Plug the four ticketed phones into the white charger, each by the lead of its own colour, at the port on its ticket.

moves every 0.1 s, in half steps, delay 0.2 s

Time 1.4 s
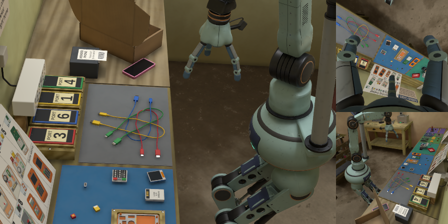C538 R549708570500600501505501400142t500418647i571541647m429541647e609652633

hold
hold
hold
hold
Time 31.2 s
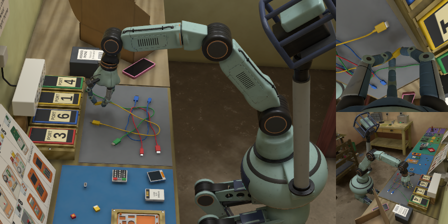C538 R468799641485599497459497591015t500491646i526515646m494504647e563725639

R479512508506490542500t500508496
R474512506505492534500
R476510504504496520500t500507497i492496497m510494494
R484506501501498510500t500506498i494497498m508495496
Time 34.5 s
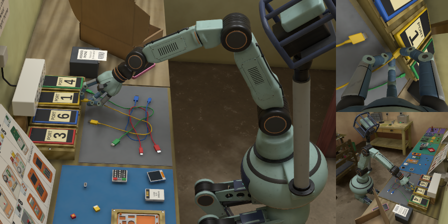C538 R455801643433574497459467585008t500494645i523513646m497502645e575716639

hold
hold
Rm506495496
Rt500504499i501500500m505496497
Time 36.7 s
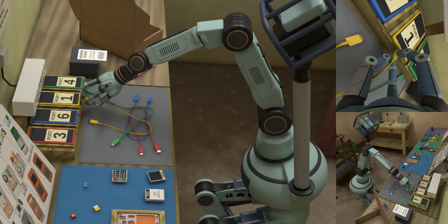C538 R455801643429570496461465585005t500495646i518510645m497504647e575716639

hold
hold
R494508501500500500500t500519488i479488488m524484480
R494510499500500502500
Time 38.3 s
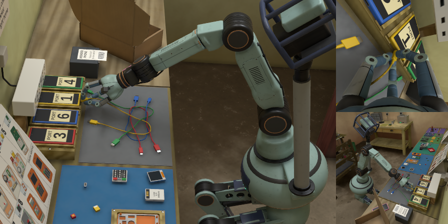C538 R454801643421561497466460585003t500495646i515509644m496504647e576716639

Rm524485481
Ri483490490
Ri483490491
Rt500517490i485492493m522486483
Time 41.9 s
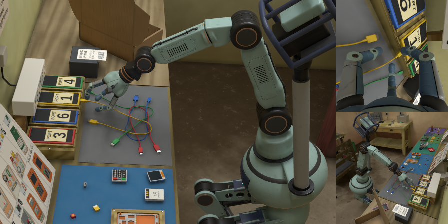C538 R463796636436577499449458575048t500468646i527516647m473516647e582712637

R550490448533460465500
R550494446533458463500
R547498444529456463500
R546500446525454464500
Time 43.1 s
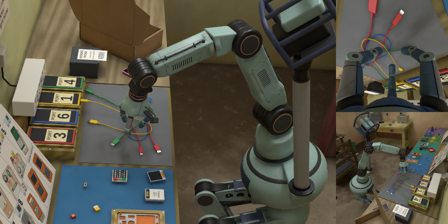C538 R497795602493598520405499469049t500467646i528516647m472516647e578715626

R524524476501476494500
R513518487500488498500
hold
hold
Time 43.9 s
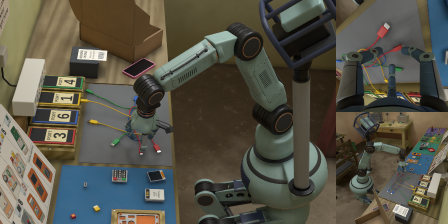C538 R505801594497597522419511442049t500467646i528516647m472516647e578716623

R495518508492492499500
R496514504496494500500
R498510502
R500506500
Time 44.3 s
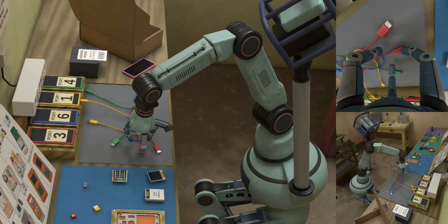C538 R504805596498599515423508436049t500467646i528516647m472516647e578715625

R502508496
R502508496i501501501
R500508498
R500510498i504502502
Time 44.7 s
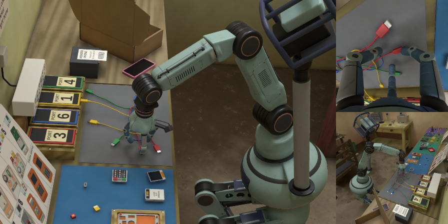C538 R504806595497599514424507435047t500467646i526515646m472516647e578715625

R500512498
R500512500i506503503
R500512502i507504503
Ri508505504
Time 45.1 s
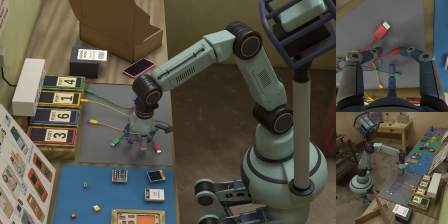C538 R504806595497599514424507435046t500467646i524514644m472516647e578716625

Ri509505504
Ri509506504
Ri510506505
Ri511506505
R500506502i512507505
R500502502
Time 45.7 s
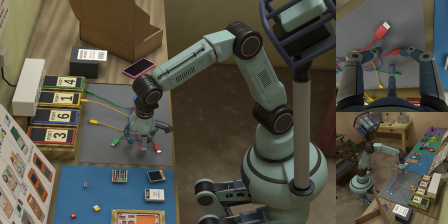C538 R504806595497599513424507435046t500467646i524514645m472516647e578715625

R500494500i512507504
R500488500i509505502
R500486500i496498498
Ri493495497
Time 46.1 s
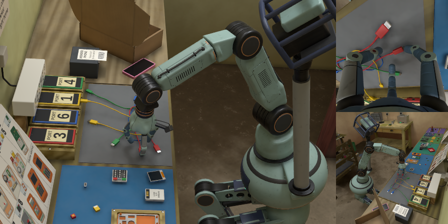C538 R504805595498599514424507435055t500467646i535521649m472516647e578715625

Ri493496498
hold
hold
R500506500500498500500
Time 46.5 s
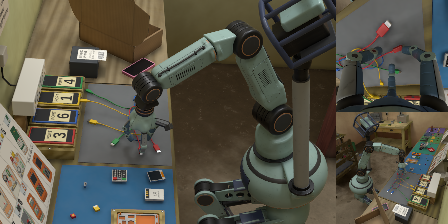C538 R504804595497599515424508435050t500467646i529517647m472516647e579715625

R498512500500496500500
R498512500
R500508500
R500506498
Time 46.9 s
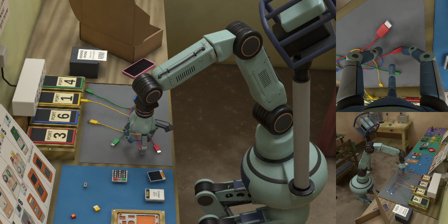C538 R504805595497599514425508434049t500467646i528517647m472516647e578715625

R500504496
R502504496
R502506498i501500500
R500506498
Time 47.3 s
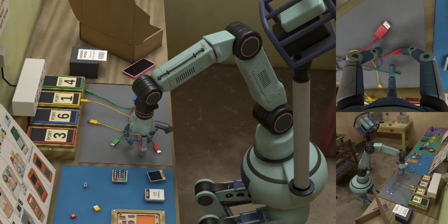C538 R504806595497599514425507434048t500467646i527516646m472516647e578716624

R500508498
R500508500i503501501
R500508502i504502502
hold
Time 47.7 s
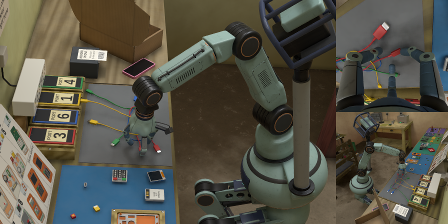C538 R504807594497599514425507434047t500467646i526515645m472516647e578716624

Ri504502503
Ri505502503
hold
hold
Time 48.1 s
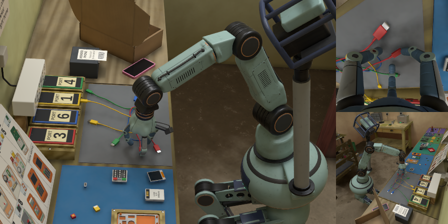C538 R504807594497599514425507434048t500467646i527516646m472516647e578716624

hold
R500504500504500500500
Rt500505500i495498500m505497500
R500504500504500500500i494497500
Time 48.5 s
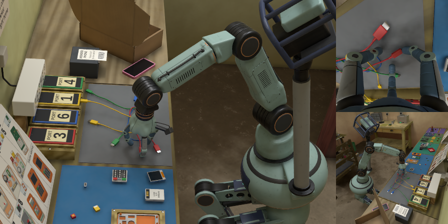C538 R504807594497599514425507434050t500467646i530517647m472516647e578716624

Rt500505500i494497499m505497500
Rt500504500i494496499m505497500
Rt500504500i494497499m505497500
Rt500504500i495497500m505497500
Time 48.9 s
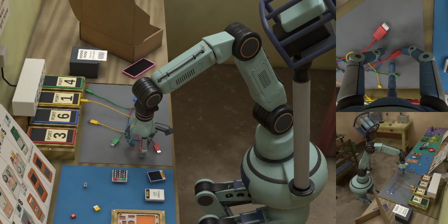C538 R504807594497599516425508434041t500473646i527516647m477513647e577716624

Rt500504500i495497500m505497500
Rt500504500i495497500m505497500
Rt500504500i494497499m505497499
Rt500504500i494497499m505497499
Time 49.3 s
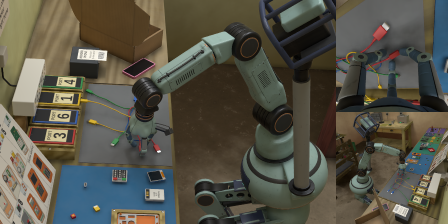C538 R504807594497599516425509434030t500478646i523513647m483510647e577716624

Rt500504501i495497500m505497500
Rt500504500i495497500
Rt500505500i495497500m500499500
Rt500500499i494496499m500500499
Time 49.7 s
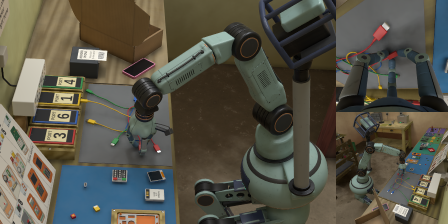C538 R504807594497599516425509434020t500483647i519511647m488507647e577716624

Ri493496499
Rt500503499i496498498m503498499
Ri497498498m504498499
Rt500504499
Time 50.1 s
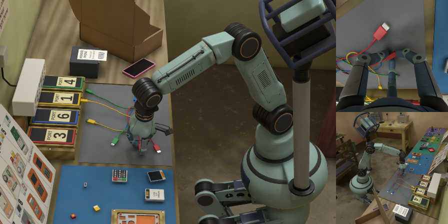C538 R504807594497599516425509434018t500483647i516509648m487507647e577716624

hold
hold
Rt500501499i498499499m501499499
R500498500t500499500i499500500m500499500
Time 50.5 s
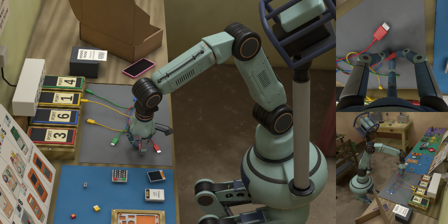C538 R504808594497599516425509434017t500485647i517510647m488508647e577716624

Rt500498500i502501500m498501500
Rt500496500i504502500m496502500
Rt500490500i509505500m489506500
Rt500485500i514508500m485508500
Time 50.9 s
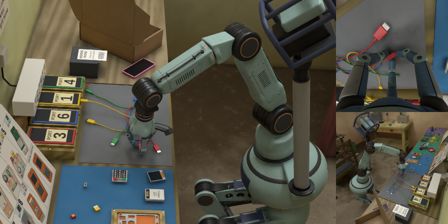C538 R504807594497599516425509434019t500483647i518510647m487508647e577716624

Ri509505500
Rt500494500i504502500
Ri501501500
hold
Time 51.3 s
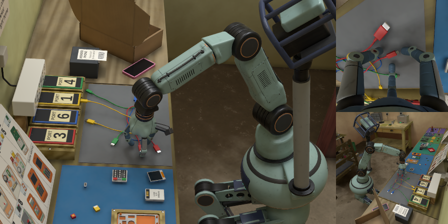C538 R504807594497599516425509434047t500468647i528516647m473515647e577716624

hold
R500498500
R500494500
R500490500498500500500
R500484500494500501500
R498476502490500499500
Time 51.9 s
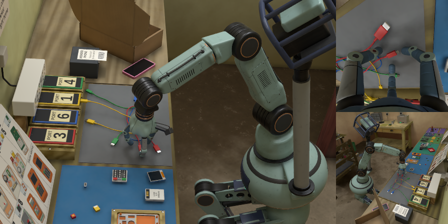C538 R504807594497599516425509434049t500467647i528516647m471516647e577716624

R498476502490500499500
R500482502494500499500
R500490500496500498500
R500496500
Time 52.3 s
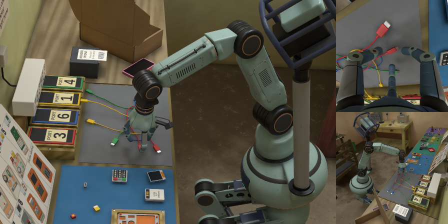C538 R504802594498599510425505434049t500467647i528516647m471516647e579715626

hold
hold
hold
R499496506502498500500
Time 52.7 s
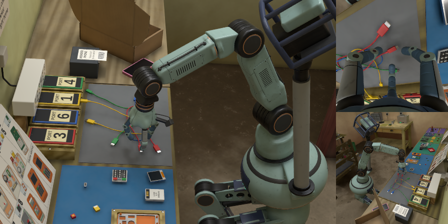C538 R504801594498600508425504434049t500467647i528516647m471516647e580714626

R497492510504498500500
R497496514506498501500
R498502518508498501500
R499506516506500501500
R499510510504500502500
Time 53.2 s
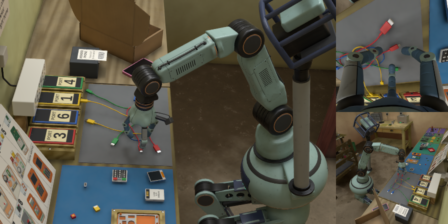C538 R504800596498599511426506433049t500467647i528516647m471516647e580714626

hold
hold
hold
R500508500
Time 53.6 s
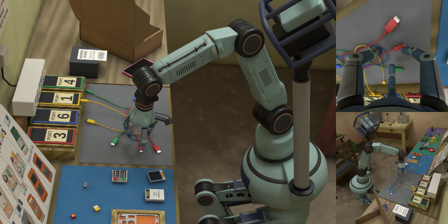C538 R503801599497599514426508433049t500467647i528516647m471516647e580714626

R500514498
R500516498500498500500
R500516498
R500512500
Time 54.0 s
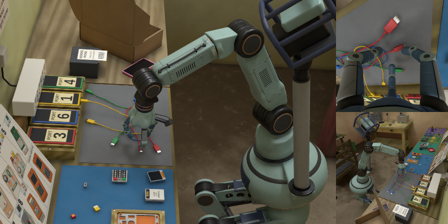C538 R504803599497599514426508433049t500467647i528516647m471516647e579714626

R500510500
R500506498
R500504496
R502504496
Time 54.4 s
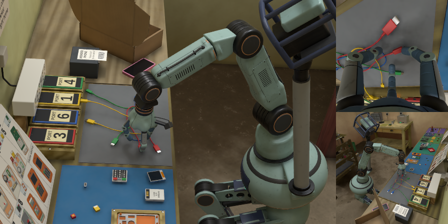C538 R504806598497599514427508432049t500467647i528516647m471516647e579715626

R502504498
R500504498m501500499
R500506498
R500506500
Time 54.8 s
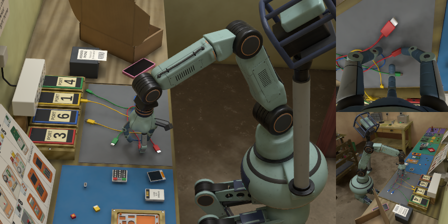C538 R504806598497599514427507432049t500467647i528516646m471516647e579715626

R500506502
Ri499499500
hold
hold
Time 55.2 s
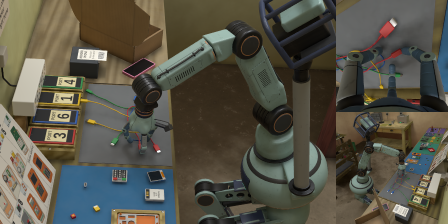C538 R504807598497599514427507432049t500467647i529517647m473516646e578715625

R500496502
R500490502500500500500
R500484500
R500480500i499499500
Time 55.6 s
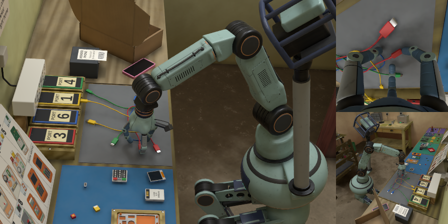C538 R504807598497599514427507432049t500467647i529517647m473516646e578715626

R500486500
hold
hold
hold
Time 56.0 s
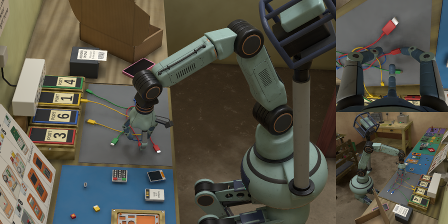C538 R504804598497599514427507432048t500467647i528516647m473516646e579715626

R496502504500506500500i500501500
R493504511500512500500
R493506511500512500500
R495508508500508500500
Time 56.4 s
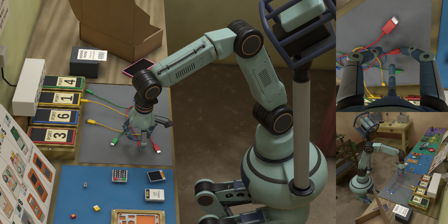C538 R503804598497599514425507434048t500467647i528516647m473516646e579715626

R496508504
R500508502
R502506500
R500504496
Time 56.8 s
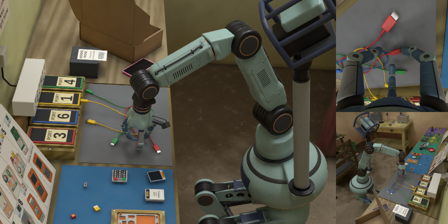C538 R502805600498599514422507438049t500467647i528517647m473516646e578715626

R500504496i500499500
R500504496
R500504498
R500504498
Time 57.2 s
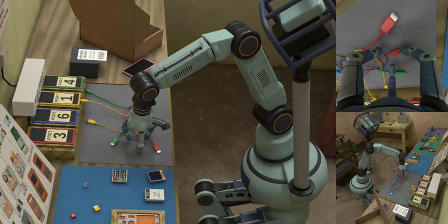C538 R502807599498599514422507438048t500467647i528516647m473516646e578716626

R500504500
hold
Ri500501500
hold
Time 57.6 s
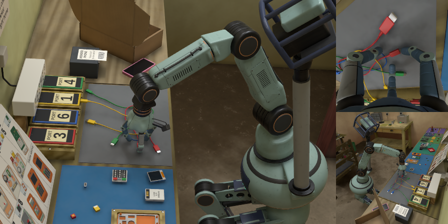C538 R502807599498599514422507438048t500467647i528516647m473516646e577716625

hold
R500496500
R500490500
R500484500
R500480500
